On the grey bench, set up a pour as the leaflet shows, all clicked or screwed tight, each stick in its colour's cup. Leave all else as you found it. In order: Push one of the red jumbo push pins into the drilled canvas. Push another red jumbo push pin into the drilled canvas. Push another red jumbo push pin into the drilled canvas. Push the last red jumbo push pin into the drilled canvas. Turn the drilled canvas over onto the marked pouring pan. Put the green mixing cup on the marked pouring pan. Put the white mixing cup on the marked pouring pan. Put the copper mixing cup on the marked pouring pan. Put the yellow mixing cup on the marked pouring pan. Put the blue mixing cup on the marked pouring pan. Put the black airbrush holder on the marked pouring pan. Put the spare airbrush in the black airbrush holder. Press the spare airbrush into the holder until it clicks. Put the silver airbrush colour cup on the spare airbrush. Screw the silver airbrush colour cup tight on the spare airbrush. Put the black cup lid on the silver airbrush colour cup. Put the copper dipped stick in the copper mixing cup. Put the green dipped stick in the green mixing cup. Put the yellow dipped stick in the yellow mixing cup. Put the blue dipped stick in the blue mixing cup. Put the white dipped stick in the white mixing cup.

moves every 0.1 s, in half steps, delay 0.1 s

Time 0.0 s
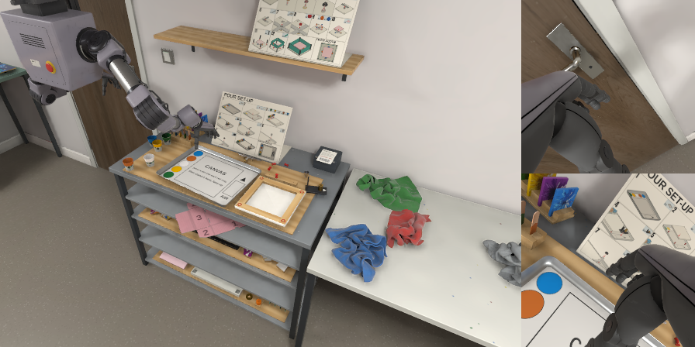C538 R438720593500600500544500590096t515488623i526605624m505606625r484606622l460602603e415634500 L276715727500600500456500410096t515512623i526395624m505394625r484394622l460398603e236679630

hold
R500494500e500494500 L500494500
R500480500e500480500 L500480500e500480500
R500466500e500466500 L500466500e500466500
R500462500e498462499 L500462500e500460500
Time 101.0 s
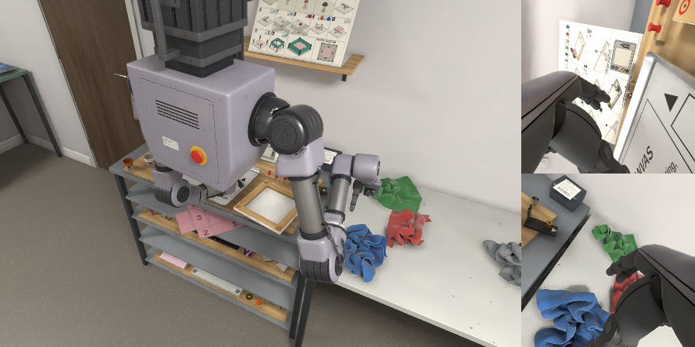C538 R595694462496600493553508584096t515488623i526606624m505606625r489540566l473538559e548672377 L477731557457569558439524425096t515512623i526395625m505393626r489460566l473462559e438677449

hold
hold
L485506517490496502500t500498501i500502501m500503500
L472514533479492505500t500494501i499506501m500506499
L470520545471492508500t500491501i499509500m500510499
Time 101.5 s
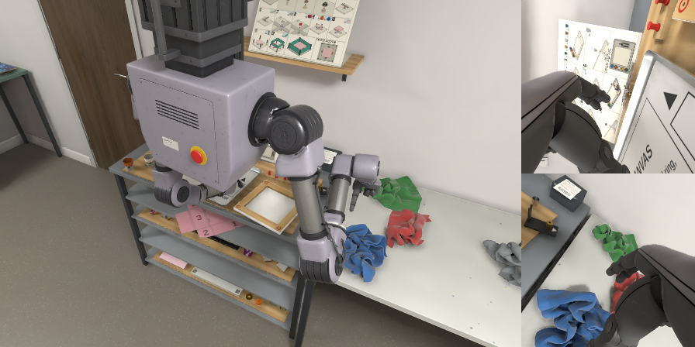C538 R595694462495600493553508584096t515488623i526606624m505606625r489540566l473538559e548671377 L475732557456570556440522424096t515512623i526395625m505394626r489460566l473462559e438677450

L478528543465494507500t500489501i499510500m500511500
L493530535462502503500t500489500i499510499m500511500
L509530527462508500500t500492500i499510500m500511500
L520528517462514499500i499511500m500511500
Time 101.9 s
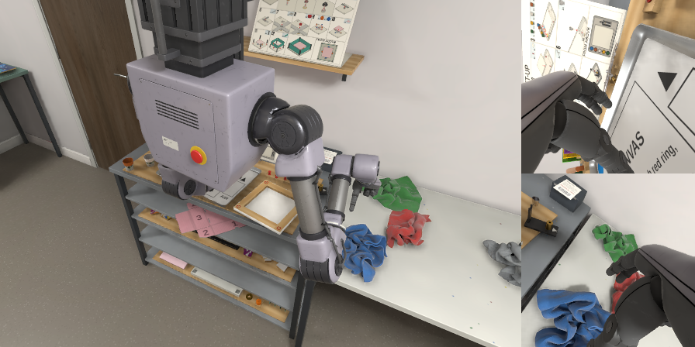C538 R594694462495600493553508584096t515488623i526606624m505606625r489540566l473538559e548671377 L471738566452580535441500420074t515498627i525409625m505408625r489460566l473462559e443678463

L531524514464518495500t500499498i499511500m500511500
L538518509468522492500t500496499i499511500m500511500
L546514503472526490500t500492500i499511500m500511500
L551508502475528487500t499490500i499511500m500511500
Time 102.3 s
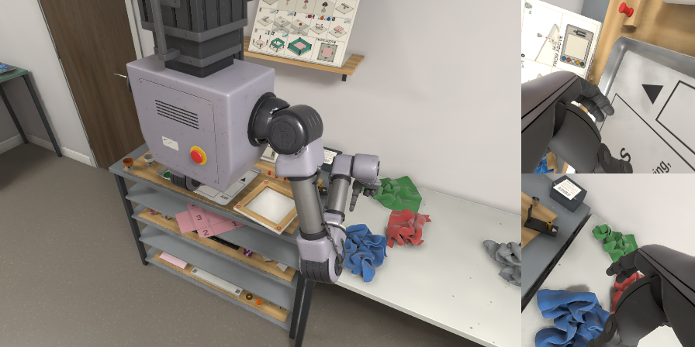C538 R594694462495600493553508584096t515488623i526606624m505606625r489540566l473538559e548671377 L476743568457588522432485429059t516495624i523421625m505420625r489460566l473462559e446677471

L554502501477530484500t499489500i499511500m500511500
L556496500480532483500t500488500i500504500m500505500
L559492499482532482500t500489500i500504500m500505500
L560488497488532480500t500489500
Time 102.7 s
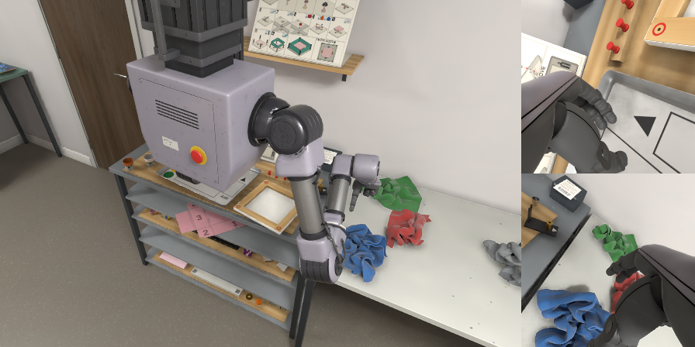C538 R594694462495600493553508584096t515488623i526606624m505606625r489540566l473538559e548671377 L488744568471594515417482448034t515482624i522434625m505433625r489460566l473462559e449676479

L562484498489532478500t500499500i500503500
L560478497491532478500t501495499i500504499m500504499r500500498l500500498
L560474497493532478500t500499500i500499500m500499500r500500501l500500501
L556472495496530478500t500499500i500499500m500499500r500500501l500500501
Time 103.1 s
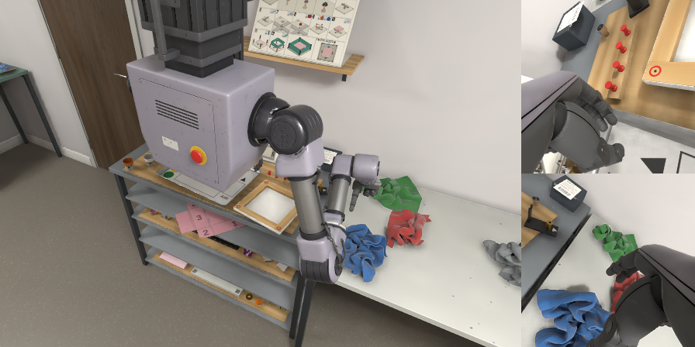C538 R594694462495600493553508584096t515488623i526606624m505606625r489540566l473538559e548671377 L501741567487598512405491469024t515475624i522436625m505436625r489460566l473462559e452674485

L551476497497526480500t500497500i500501500m500501500r500499500l500500501
L546478499498524483500t500500501i500499500m500499500r500499500
L537482499496518487500t500499500i500499500m500501500r500500499
L522488498498510490500t500499500m500499500r500501501
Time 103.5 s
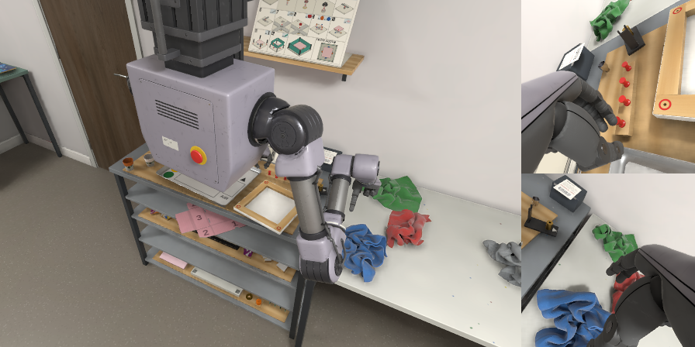C538 R594694462495600493553508584096t515488623i526606624m505606625r489540566l473538559e548671377 L513736567504599511401505491021t515472624i522436625m505436625r489459566l473462560e454671492

L507496499t500499500
hold
hold
hold
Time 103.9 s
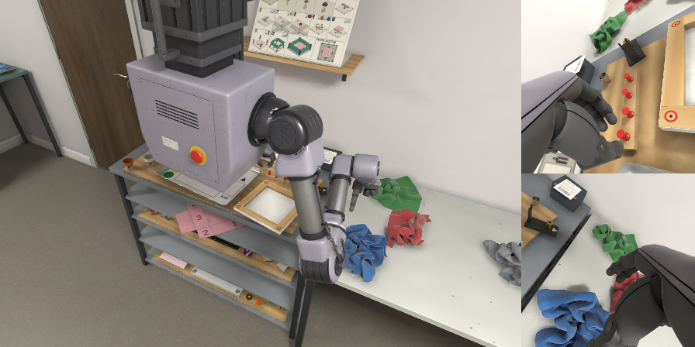C538 R594694462495600493553508584096t515488623i526606624m505606625r489540566l473538559e548671377 L515734566507599510401508493021t515471624i522435625m505435625r489460566l473462560e454671492

hold
L514524507
L529544513498502499500
L533554515
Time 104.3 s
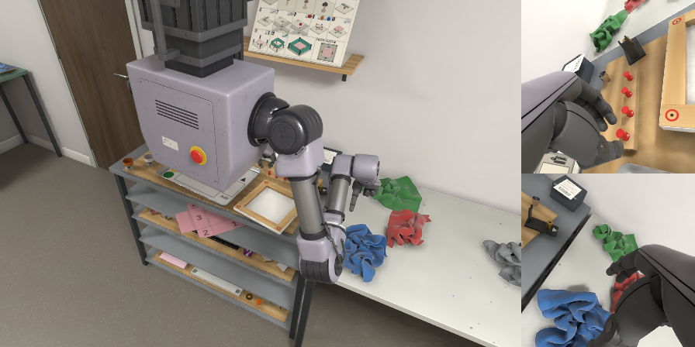C538 R594694462495600493553508584096t515488623i526606624m505606625r489540566l473538559e548672377 L518739568508599509401508494021t515471625i522435625m505435625r489460566l473462560e457669496

L523548512
L512544504
L504532500
L500518500
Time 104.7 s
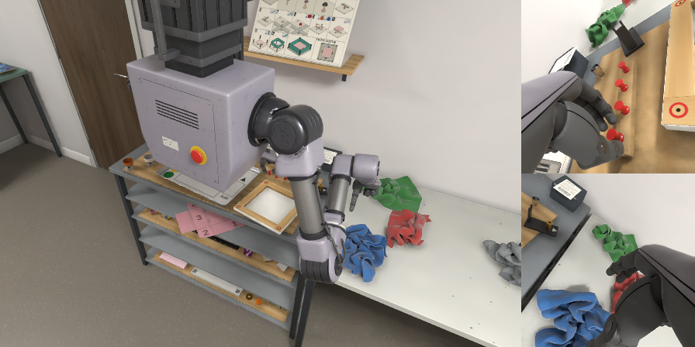C538 R594694462495600493553508584096t515488623i526606624m505606625r489540566l473538559e548671377 L522747569508599509401509494021t515472624i522435625m505435625r489460566l473462560e462664503

L498510499
hold
Lt498500500
L497510496500500500500t497500500
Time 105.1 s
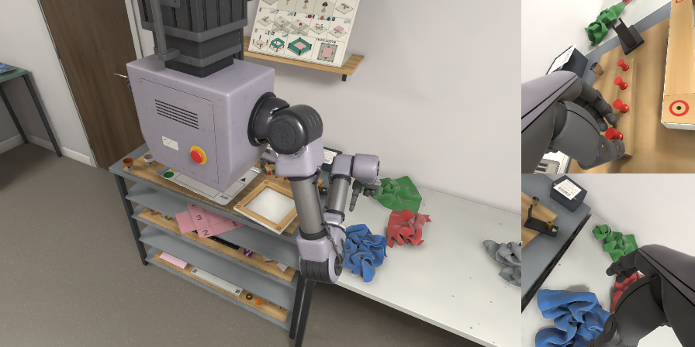C538 R594694462495600493553508584096t515488623i526606624m505606625r489540566l473538559e548671377 L521747570508599509401508494021t517471624i522435625m505435625r489460566l473462560e462663503

hold
hold
Lt496500500
hold
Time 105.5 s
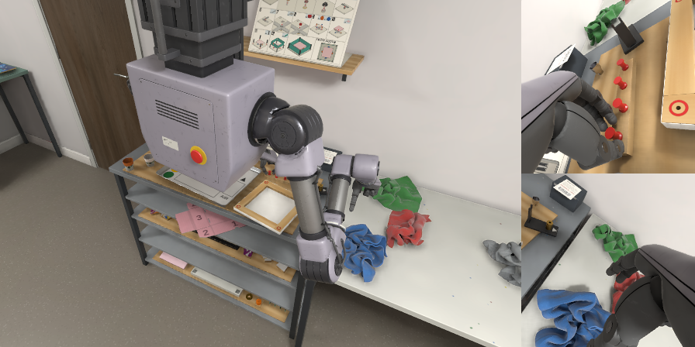C538 R594694462495600493553508584096t515488623i526606624m505606625r489540566l473538559e548671377 L521747570507599509400507494021t516471624i522435625m505435625r489460566l473462560e462663503

hold
hold
Lt498501501
Lt499502501
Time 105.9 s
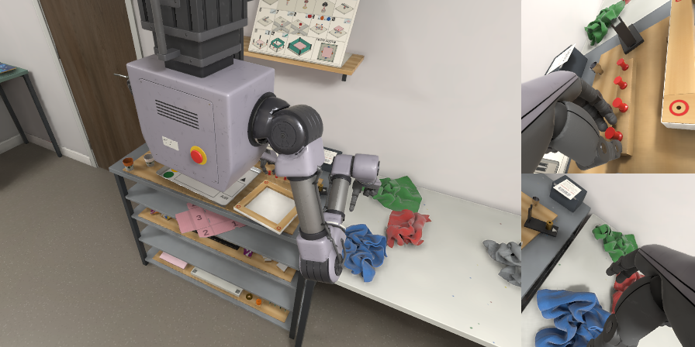C538 R594694462495600493553508584096t515488623i526606624m505606625r489540566l473538559e548671377 L521748570507599509400508494020t514470624i522435625m505435625r489460566l473462560e462663503

hold
hold
Lt500503501
hold
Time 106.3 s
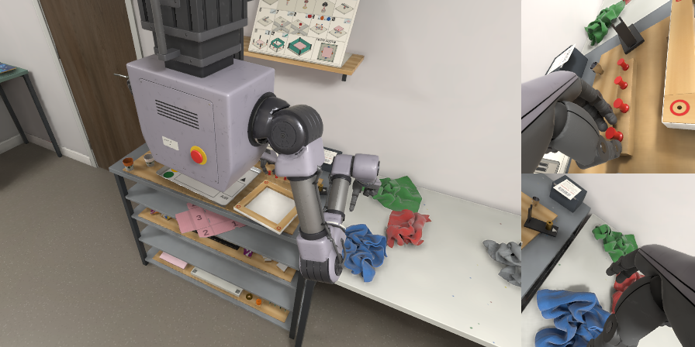C538 R594694462495600493553508584096t515488623i526606624m505606625r489540566l473538559e548671377 L522748570507599509401508494020t514470624i522435625m505435625r489460566l473462560e462663503

hold
Lt501504501
hold
hold
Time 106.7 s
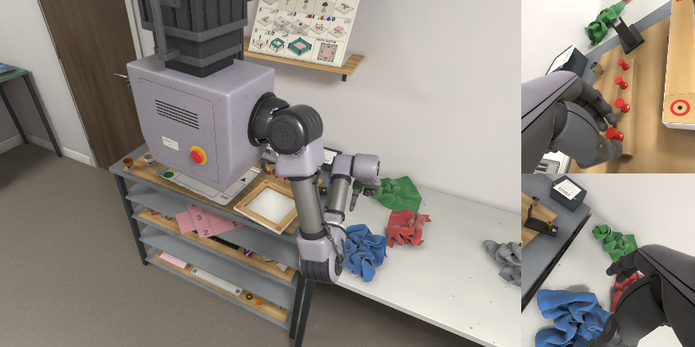C538 R594694462495600493553508584096t515488623i526606624m505606625r489540566l473538559e548671377 L522747570507599509401508494020t514470624i522435625m505435625r489460566l473462560e462663503

Lt501504501
hold
Lt501505501
hold
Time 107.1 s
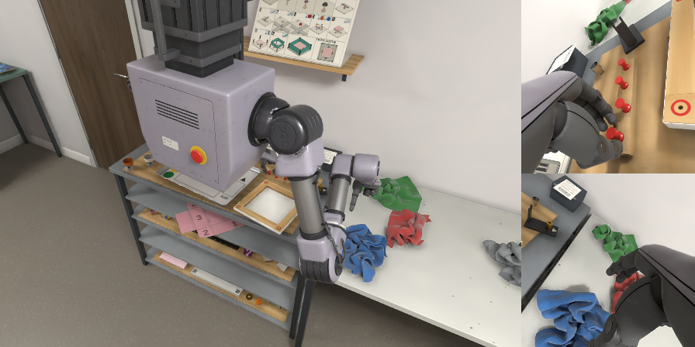C538 R595694462495600493553508584096t515488623i526606624m505606625r489540566l473538559e548671377 L522747570507599509401508494020t514470624i522435625m505435625r489460566l473462560e462663503

hold
Lt501505501
hold
hold
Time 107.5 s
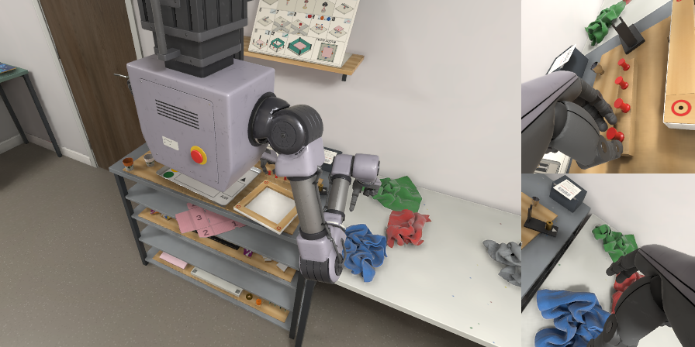C538 R595694462495600493553508584096t515488623i526606624m505606625r489540566l473538559e548671377 L522747570507599510401508494021t514471624i522435625m505435625r489460566l473462560e462663503

Lt502505501
hold
hold
hold
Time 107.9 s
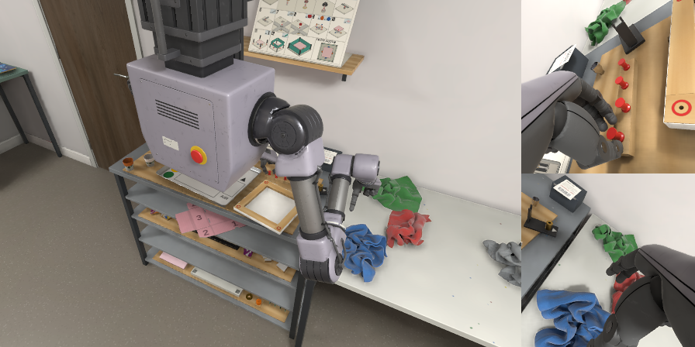C538 R595694462495600493553508584096t515488623i526606624m505606625r489540566l473538559e548671377 L522747570507599510401508494021t515471624i522435625m505435625r489460566l473462560e462663503

hold
hold
hold
Lt502505501
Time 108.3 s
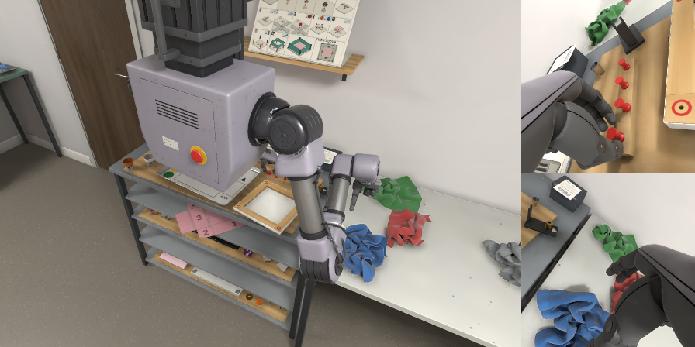C538 R595694462495600493553508584096t515488623i526606624m505606625r489540566l473538559e548671377 L522747570507599510401508494021t515471624i522435625m505435625r489460566l473462560e462663503

hold
hold
hold
Lt502506501
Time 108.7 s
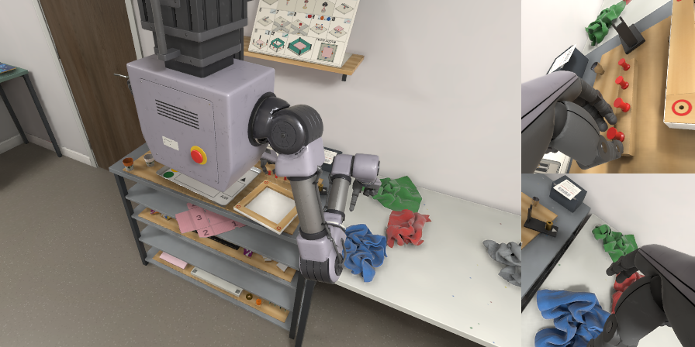C538 R595694462495600493553508584096t515488623i526606624m505606625r489540566l473538559e548671377 L522747570507599510401508494021t515471624i522435625m505435625r489460566l473462560e462663503

hold
hold
hold
hold
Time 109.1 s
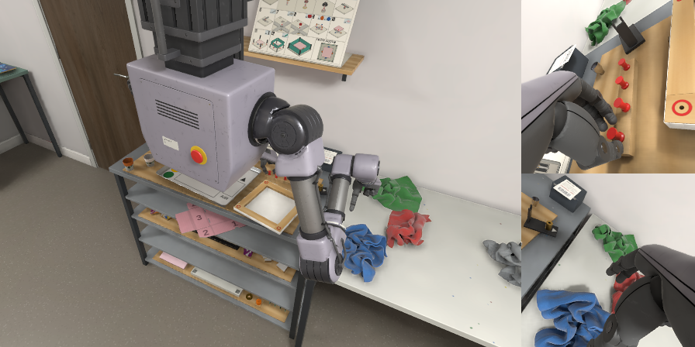C538 R595694462495600493553508584096t515488623i526606624m505606625r489540566l473538559e548671377 L522747570508599510401508494021t515471624i522435625m505435625r489460566l473462560e462663503

hold
hold
hold
hold
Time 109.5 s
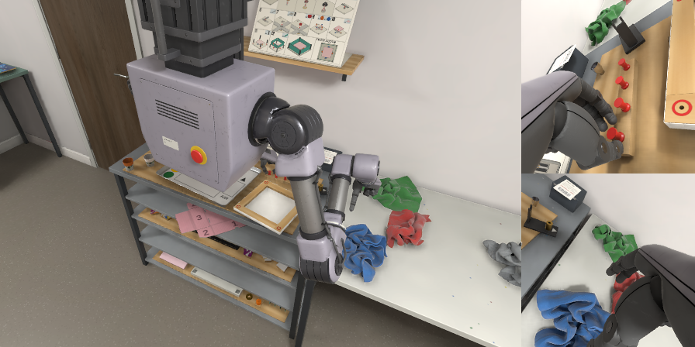C538 R595694462495600493553508584096t515488623i526606624m505606625r489540566l473538559e548671377 L522747570508599510401508494021t515471624i522435625m505435625r489460566l473462560e462663503

hold
hold
hold
hold
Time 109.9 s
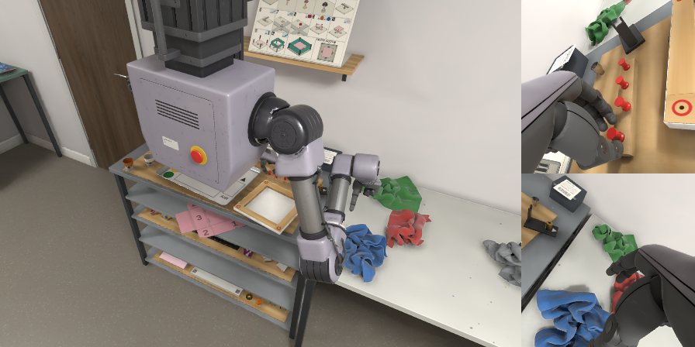C538 R595694462495600493553508584096t515488623i526606624m505606625r489540566l473538559e548671377 L522747570508599510401508494021t515471624i522435625m505435625r489460566l473462560e462663503

hold
hold
hold
hold
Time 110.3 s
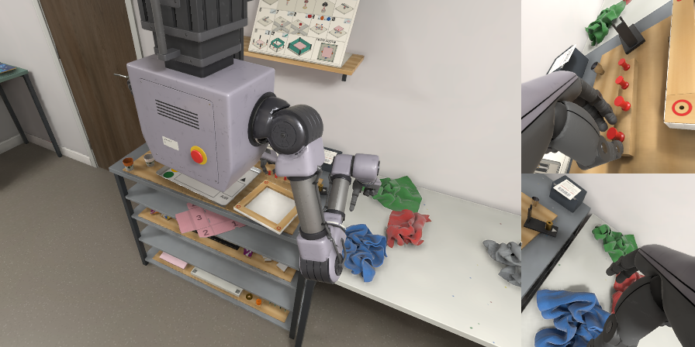C538 R595694462495600493553508584096t515488623i526606624m505606625r489540566l473538559e548671377 L522747570508599510401508494021t515471624i522435625m505435625r489460566l473462560e462663503

hold
hold
hold
hold
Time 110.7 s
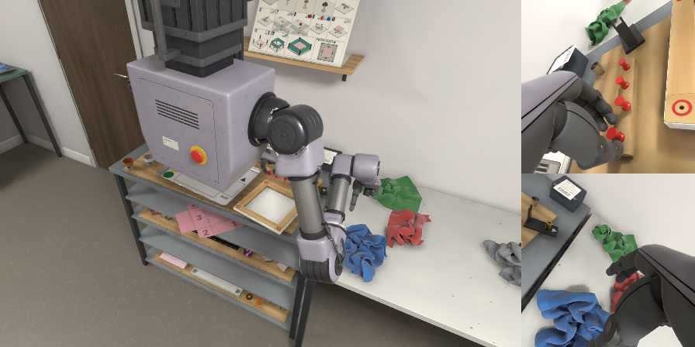C538 R595694462495600493553508584096t515488623i526606624m505606625r489540566l473538559e548671377 L522747570508599510401508494021t515471624i522435625m505435625r489460566l473462560e462663503

hold
hold
hold
hold
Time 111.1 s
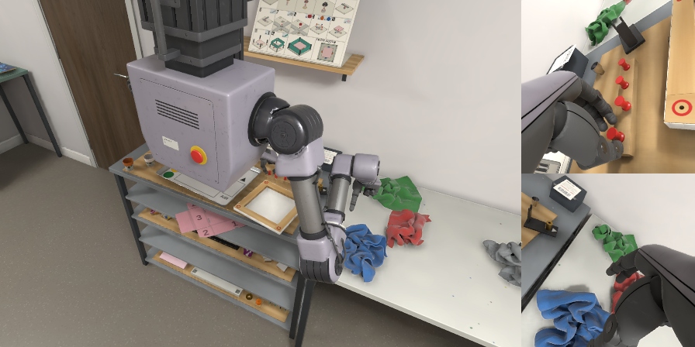C538 R595694462495600493553508584096t515488623i526606624m505606625r489540566l473538559e548671377 L522747570508599510401508494021t515471624i522435625m505435625r489460566l473462560e462663503

hold
hold
hold
hold
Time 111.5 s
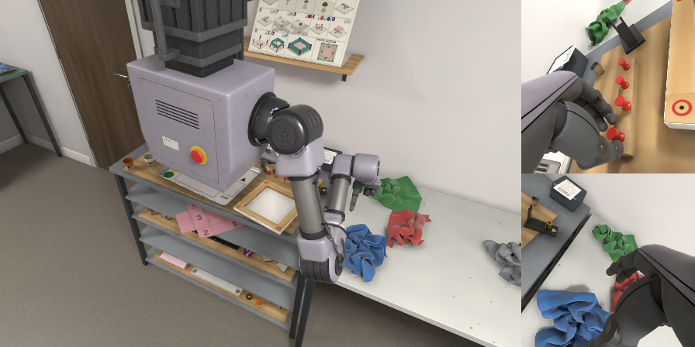C538 R595694462495600493553508584096t515488623i526606624m505606625r489540566l473538559e548671377 L522747570508599510401508494021t515471624i522435625m505435625r489460566l473462560e462663503

hold
hold
hold
hold
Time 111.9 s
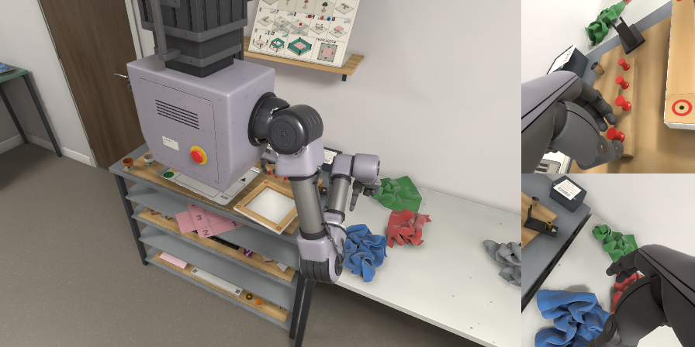C538 R595694462495600493553508584096t515488623i526606624m505606625r489540566l473538559e548671377 L522747570508599510401508494021t515471624i522435625m505435625r489460566l473462560e462663503

hold
hold
hold
hold
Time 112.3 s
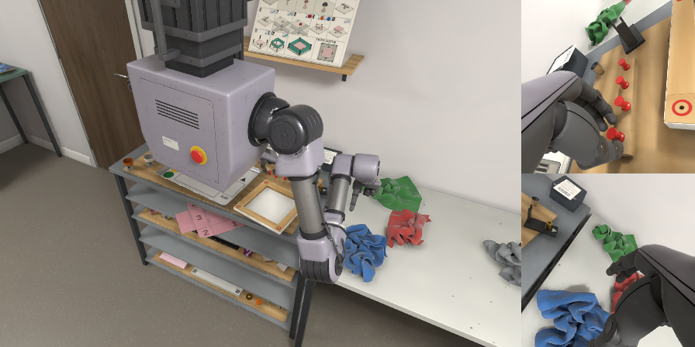C538 R595694462495600493553508584096t515488623i526606624m505606625r489540566l473538559e548671377 L522747570508599510401508494021t515471624i522435625m505435625r489460566l473462560e462663503

hold
hold
hold
hold
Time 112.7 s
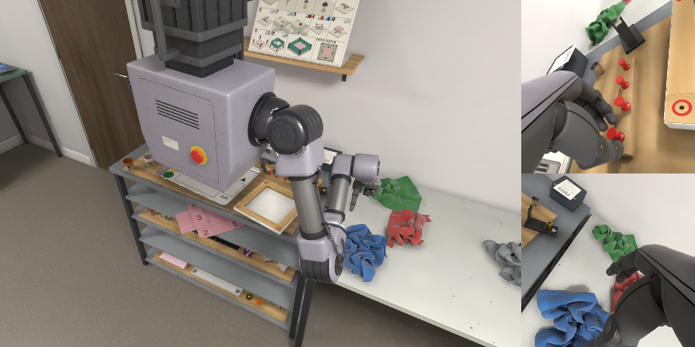C538 R595694462495600493553508584096t515488623i526606624m505606625r489540566l473538559e548671377 L522747570508599510401508494021t515471624i522435625m505435625r489460566l473462560e462663503

hold
hold
hold
hold
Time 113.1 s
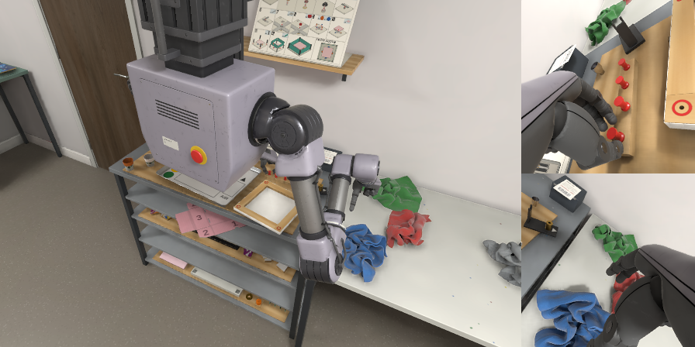C538 R595694462495600493553508584096t515488623i526606624m505606625r489540566l473538559e548671377 L522747570508599510401508494021t515471624i522435625m505435625r489460566l473462560e462663503

Lt501506502
hold
hold
hold
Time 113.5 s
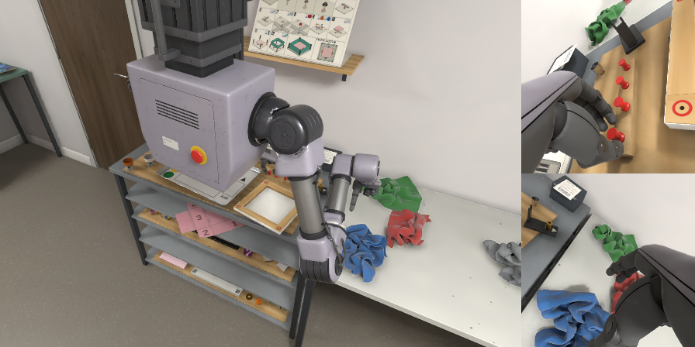C538 R595694462495600493553508584096t515488623i526606624m505606625r489540566l473538559e548671377 L522747570508599510401508494021t515471625i522435625m505435625r489460566l473462560e462663503

L495508493
L495506493
hold
Lt502505500
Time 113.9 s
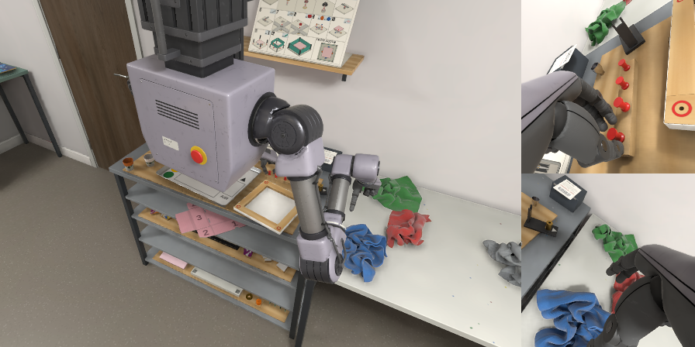C538 R595694462495600493553508584096t515488623i526606624m505606625r489540566l473538559e548672377 L522747570508599510401508494022t515472625i522435625m505435625r489460566l473462560e462663503

hold
hold
Lt501504500
Lt500497500i500502500m500503500
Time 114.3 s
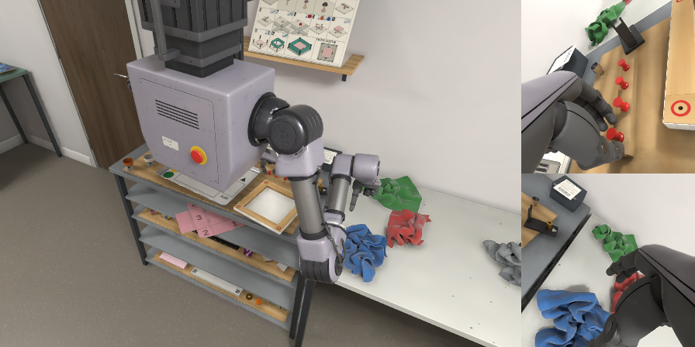C538 R595694462495600493553508584096t515488623i526606624m505606625r489540566l473538559e548671377 L522747570508599509401508494023t516473625i522435625m505435625r489460566l473462560e462663503

Lt500495500i500504500m500504500
Lm500504500
Lt500494500i500504500m500505500
Lt500494499i500504500m500505500
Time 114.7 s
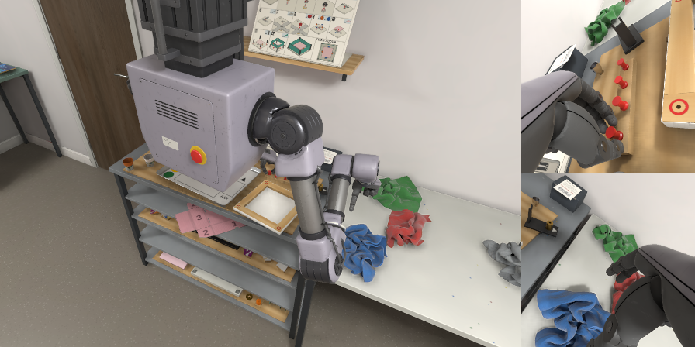C538 R594694462495600493553508584096t515488623i526606624m505606625r489540566l473538559e548671377 L521747570507599509400508494017t515471625i522438625m505439625r489460566l473462560e462663503

Lt500493499i500504500m500505500
Lt500494499i500504500m500505500
L500504496t500495500i500504500m500505500
Li500504500m500505500
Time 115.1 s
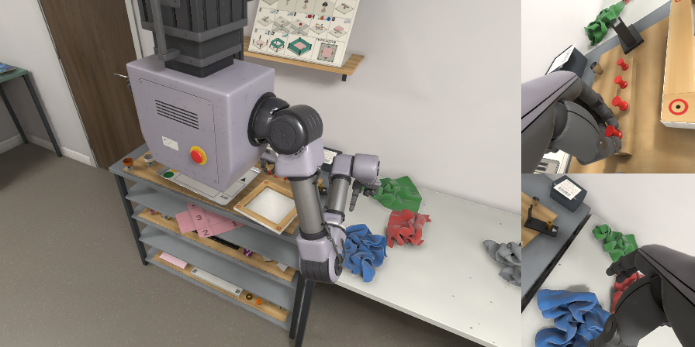C538 R594694462495600493553508584096t515488623i526606624m505606625r489540566l473538559e548671377 L521748570507599509400508494006t515465624i521443625m505446625r489460566l473462560e462663503

Lt501499500i500501500m500500499
Lt501494498i500502499m500501499r500500498l500500499
Lt502490496i500504498m500502498r500500497l500500497
Lt502488496i500505498m500503498
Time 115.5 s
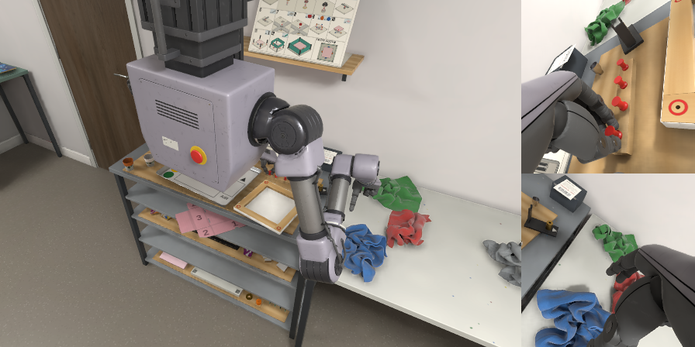C538 R594694462495600493553508584096t515488623i526606624m505606625r489540566l473538559e548671377 L521748569507599509401508494003t514464624i521443625m505448624r489460565l473462558e462664503

Li499506498m500504499r500500497
Li499507498m500503499r500500497l500500498
Ll500500498
Lm500501499r500500497l500500498
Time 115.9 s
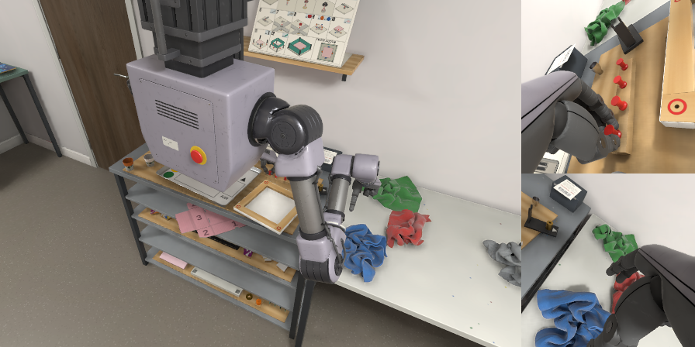C538 R594694462495600493553508584096t515488623i526606624m505606625r489540566l473538559e548671377 L521748569507599509401508494001t514463624i521444625m505451624r489460562l473462556e462664503

Ll500500498
Lr500499497l500499498
hold
hold
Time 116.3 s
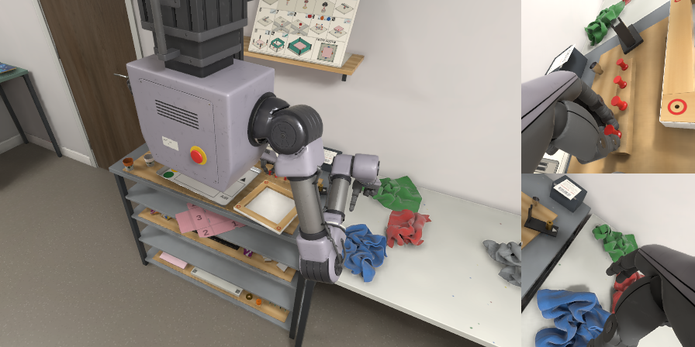C538 R594694462495600493553508584096t515488623i526606624m505606625r489540566l473538559e548671377 L521748569507599509401508494001t514463624i521444625m505450623r489460559l473462553e462663503

Lm500501500r500499498l500499498
hold
hold
Lr500498499l500499499
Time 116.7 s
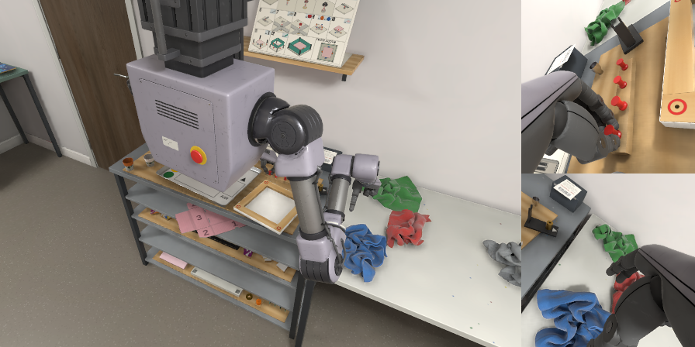C538 R594694462495600493553508584096t515488623i526606624m505606625r489540566l473538559e548671377 L521748569507599509401508494001t514463624i521444625m505450624r488458556l472461551e462663503

hold
hold
hold
hold
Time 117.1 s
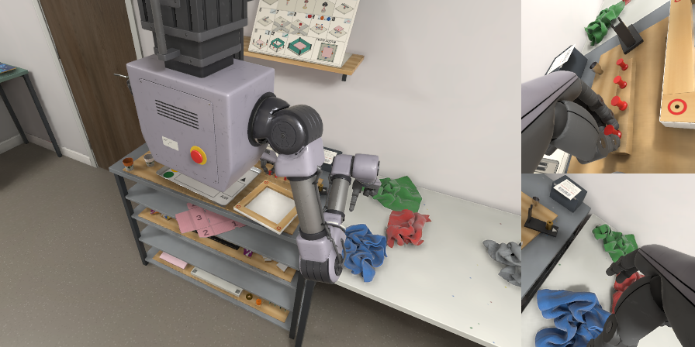C538 R594694462495600493553508584096t515488623i526606624m505606625r489540566l473538559e548671377 L521748569507599509401508494001t514463624i521444625m505450624r488457556l472460551e462663503

hold
hold
hold
hold
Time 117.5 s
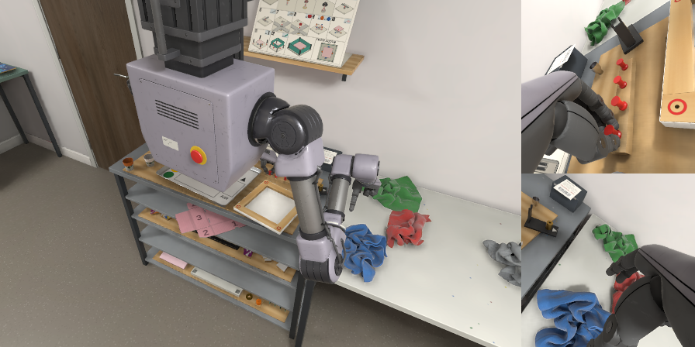C538 R594694462495600493553508584096t515488623i526606624m505606625r489540566l473538559e548671377 L521748569507599509401508494001t514463624i521444625m505450624r488457556l472460551e462663503

hold
R487508511504490502500t500503501i499492501m500496500 L502486496
R472518524508480502500t500504501i499491501m500495500 L501468494
R458526533510470503500t500504501i499492501m500495500 L492454485500506500500
